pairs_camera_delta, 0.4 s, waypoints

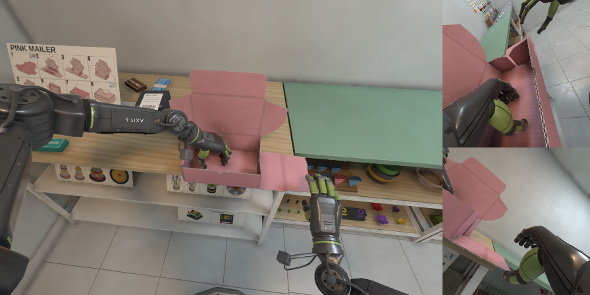R 250 126 596, 10 -31 94, 6 -94 -32, 68, tips 15 5 124, 21 88 125, 4 88 125, -12 89 122, -28 90 109. L -23 54 701, 0 67 74, -97 18 -16, 50, tips 15 -14 124, 21 -78 125, 4 -78 125, -13 -78 121, -27 -80 109. Base. Head 7 48. Camera 574, 0 -67 -74

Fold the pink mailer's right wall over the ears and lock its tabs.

R: position x=+3 y=+14 z=+22 rotation rx=+5.4 ry=+0.6 rz=-0.5 grip=-1 thumb thumb_x=+0 thumb_y=+0 thumb_z=+0 index index_x=+0 index_y=+0 index_z=+0 middle middle_x=+0 middle_y=+0 middle_z=+0 ring ring_x=+0 ring_y=+0 ring_z=+0 little little_x=+0 little_y=+0 little_z=+0 | L: position x=-1 y=+9 z=+8 rotation rx=+0.0 ry=+0.5 rz=+0.1 grip=-15 thumb thumb_x=-3 thumb_y=-11 thumb_z=-1 index index_x=+0 index_y=+0 index_z=+0 middle middle_x=+0 middle_y=+0 middle_z=+1 ring ring_x=+0 ring_y=+0 ring_z=+0 little little_x=+0 little_y=+0 little_z=+0 | base forward=+0 left=+0 turn_left=+0.0
